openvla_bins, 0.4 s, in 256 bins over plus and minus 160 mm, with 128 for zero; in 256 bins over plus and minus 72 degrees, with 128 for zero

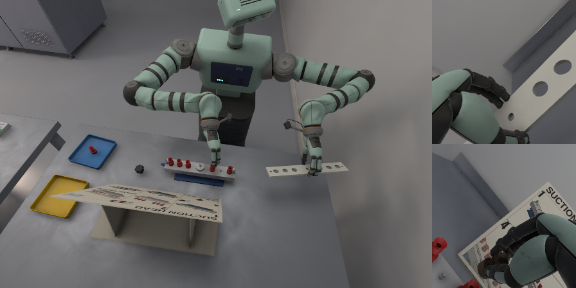R -4 60 720, -2 83 56, 11 56 -82, 10, tips 13 26 105, 20 48 105, 5 48 105. L 327 86 715, -2 84 54, -10 -54 84, 42, tips 14 -12 105, 20 -67 105, 6 -67 105. Base. Camera 1611, 6 -58 -81

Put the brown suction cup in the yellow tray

50 129 118 124 136 138 0 129 132 127 127 127 128 128 127 127 128 128 128 128 128 128 85 128 128 128 128 128 128 128 128 128 128 128 128
